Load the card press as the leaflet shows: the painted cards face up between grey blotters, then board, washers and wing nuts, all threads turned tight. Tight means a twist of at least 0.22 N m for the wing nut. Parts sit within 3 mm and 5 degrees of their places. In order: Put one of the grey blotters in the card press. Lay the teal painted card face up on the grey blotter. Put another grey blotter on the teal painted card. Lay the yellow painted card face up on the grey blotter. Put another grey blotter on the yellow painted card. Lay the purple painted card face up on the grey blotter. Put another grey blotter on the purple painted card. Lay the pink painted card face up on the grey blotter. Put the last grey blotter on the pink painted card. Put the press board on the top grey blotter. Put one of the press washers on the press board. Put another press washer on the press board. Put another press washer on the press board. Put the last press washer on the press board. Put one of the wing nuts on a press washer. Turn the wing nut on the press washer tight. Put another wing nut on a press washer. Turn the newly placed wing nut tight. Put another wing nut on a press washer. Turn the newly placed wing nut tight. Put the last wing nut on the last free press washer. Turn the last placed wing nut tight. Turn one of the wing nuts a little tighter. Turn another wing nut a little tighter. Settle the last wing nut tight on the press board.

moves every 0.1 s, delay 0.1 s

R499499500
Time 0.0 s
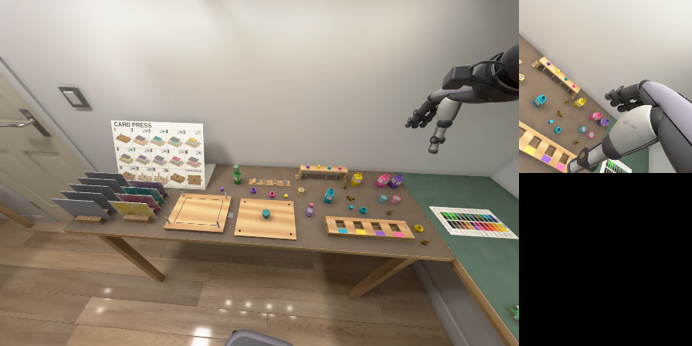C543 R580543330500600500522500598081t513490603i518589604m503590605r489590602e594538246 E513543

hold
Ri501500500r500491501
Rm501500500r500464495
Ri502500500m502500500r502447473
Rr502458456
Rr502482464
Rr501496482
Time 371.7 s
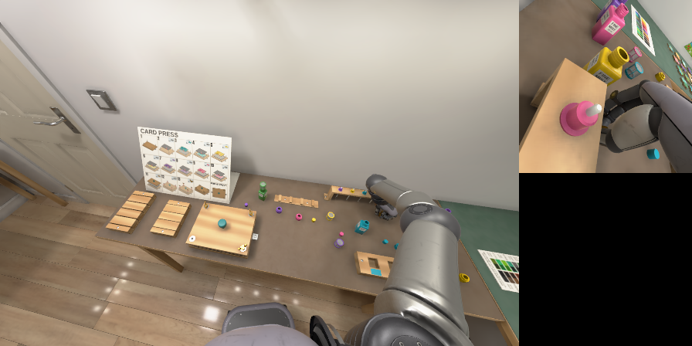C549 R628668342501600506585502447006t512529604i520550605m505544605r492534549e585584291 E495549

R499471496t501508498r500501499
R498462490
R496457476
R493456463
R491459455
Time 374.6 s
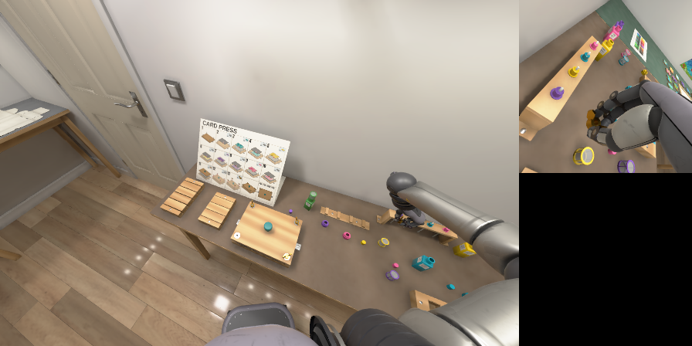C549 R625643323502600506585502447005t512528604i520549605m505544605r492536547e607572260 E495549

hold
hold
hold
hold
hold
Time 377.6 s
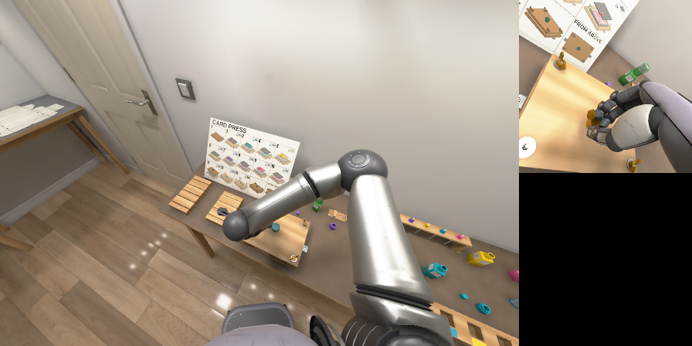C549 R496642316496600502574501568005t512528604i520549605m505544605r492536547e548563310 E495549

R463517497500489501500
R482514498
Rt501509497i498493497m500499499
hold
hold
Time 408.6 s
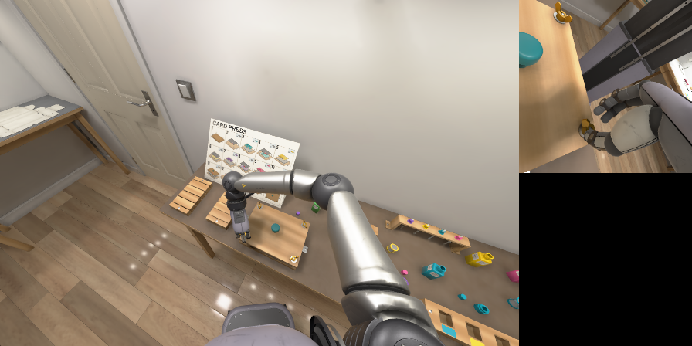C549 R484651316499600501531501405020t513523604i520556606m505555605r492534555e540582311 E495549

R498498501500418499500e459479499
R498498501500418499500
R498499500500418499500
R498499500500418499500
R498499499500418499500
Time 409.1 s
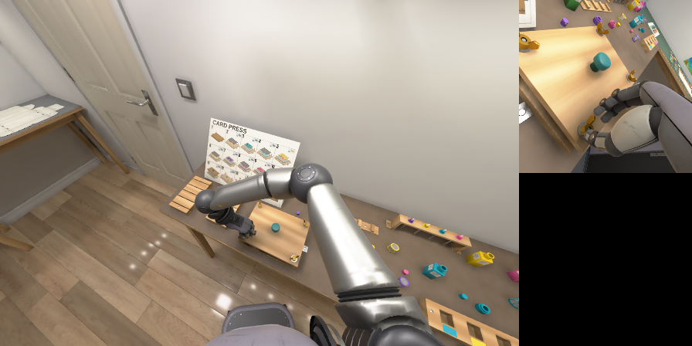C549 R484650316499600501599501484020t513523604i520556606m505555605r492534555e526574311 E495549

R498499499500418499500
R498499498500418499500
R498499498500418499500
R499499497500418499500
R499499497500418499500
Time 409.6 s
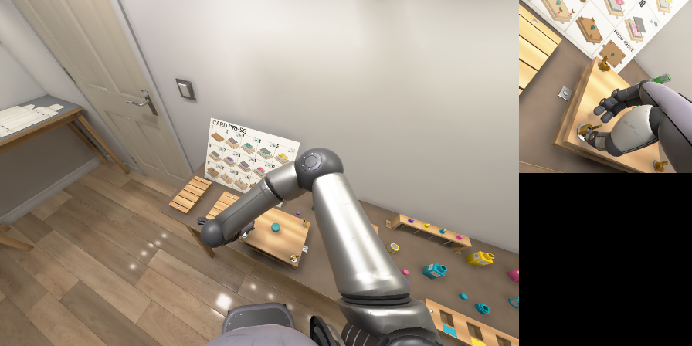C549 R483650317499600501559500581020t513523604i520556606m505555605r492534555e527562310 E495549

R499499496500418499500
R499499496500418499500
R500499495500418500500
R500499495500418500500e544481490
R501499496500418500500e540487491
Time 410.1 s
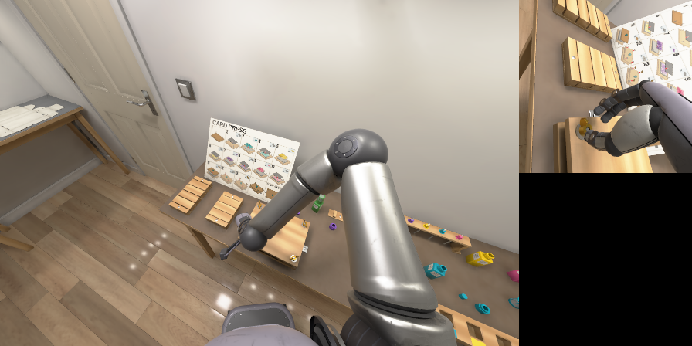C549 R483650316500600500455500589020t513523604i520556606m505556605r492534555e539550308 E495549

R502499497500418500500
R503499498501417500500
R504500499500417500500
R504500500500418499500
R504500500500418499500t500501500i500497499e489524510
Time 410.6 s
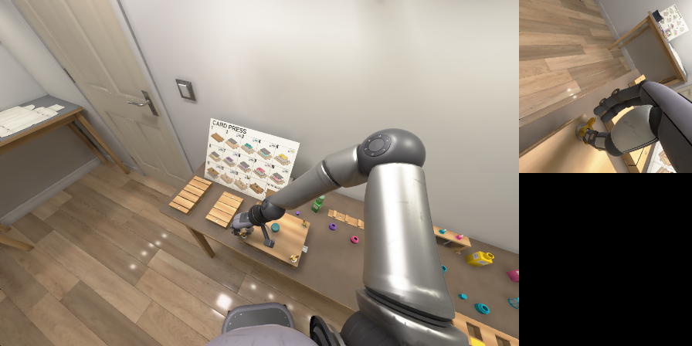C549 R483650315499600501400499500020t513523604i520556606m505556605r492534555e551548306 E495549

R504500501500418499500t501507499i499495499m500498500r500500499
R503500500500418499500t500502500i500498499m500500501r500500501
R502499500500418499500t500507498i500496499m500497499r500500499
R501500500499424499500t499500500i500501500m500499500r500500501
R500502500499434499500t500505499i500498500m500497499r500500499
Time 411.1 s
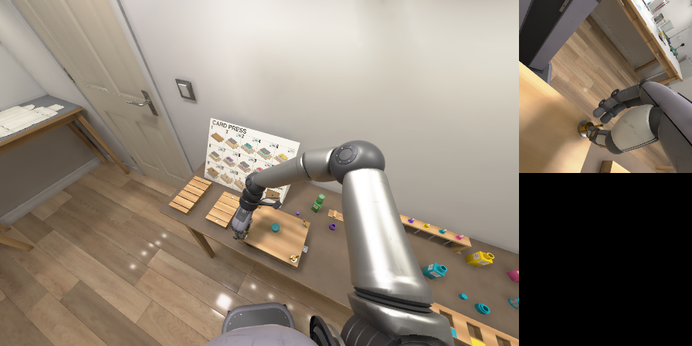C549 R484650315500600501454501411011t513528603i520551604m505554605r492534555e543557310 E495549

R500503500499452499500t500496501i500503501m500500501r500500501
R500503499499471499500
R500501499
hold
R500500499500499500500
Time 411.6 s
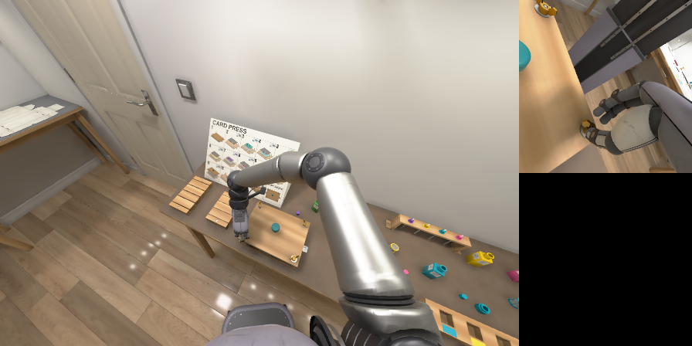C549 R484651316500600500506500400016t513525604i520554605m505553605r492534556e530562311 E495549

hold
hold
R500505499500502500500
R500509499500506500500
R499510499500517500500
R499507499501531500500
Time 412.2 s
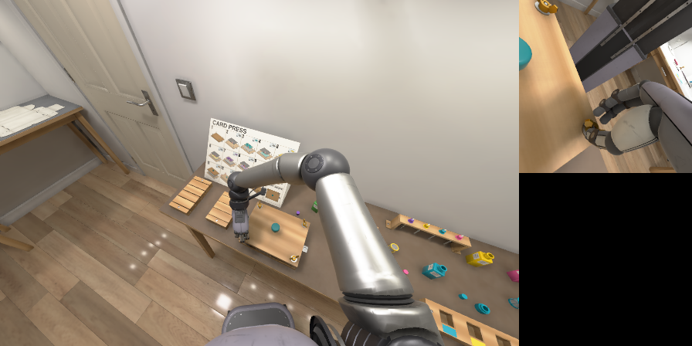C549 R484653316500600500503500400016t513525604i520554605m505553605r492534556e530563311 E495549

R499504498501550500500
R500501498501566500500
R499500498500576501500
R499499498500581501500
R498498498499582501500
